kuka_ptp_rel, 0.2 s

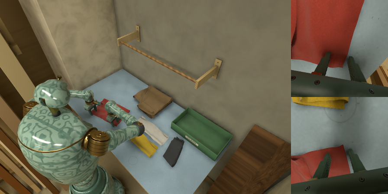R joints 62 18 -80 98 95 -114 28, 408 -36 13, 0 0 -100, -100 8 0, 44. L joints 67 44 -85 107 96 -99 0, 425 202 13, 0 2 -100, -100 7 0, 44. Torso joints 351. Base. Camera -230 -671 1158, 62 34 -70, 45 -89 -2

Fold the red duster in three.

R: PTP_REL {A1 -0.13, A2 0.11, A3 -0.01, A4 -0.04, A5 -0.18, A6 0.16, A7 -0.21}
R: GRIP(44.4)
L: PTP_REL {A1 0.01, A2 -0.03, A3 0.01, A4 -0.13, A5 0.04, A6 0.02, A7 -0.10}
L: GRIP(43.9)
